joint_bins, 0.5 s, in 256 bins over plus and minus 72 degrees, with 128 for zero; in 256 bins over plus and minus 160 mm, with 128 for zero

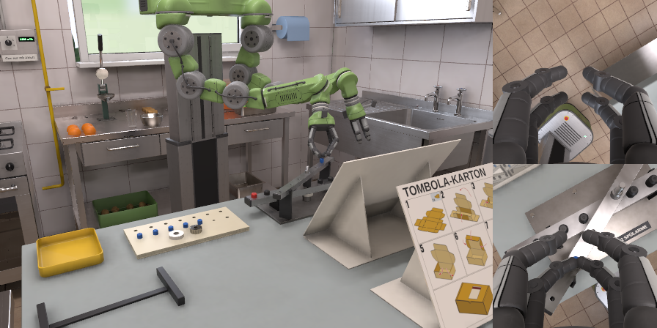R joints -44 17 48 37 109 120 -53, 554 88 148, 39 -32 -86, -64 -77 0, 17, tips 18 -16 147, 18 17 147, -18 8 146, -18 -4 144. L joints 23 -24 77 57 137 111 -105, 499 409 139, 25 24 -94, 71 -70 1, 17, tips 18 16 146, 18 -17 147, -18 -16 147, -18 17 147. Torso joints 848. Base. Camera 1433 -992 554, -73 61 -31, 64 77 -1

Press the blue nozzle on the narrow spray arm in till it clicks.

128 128 126 128 129 126 130 34 128 128 128 128 128 128 128 127 128 128 127 130 128 128 128 128 128 128 128 34 128 128 128 128 128 128 128 128 128 128 128 128 128 128 128 128
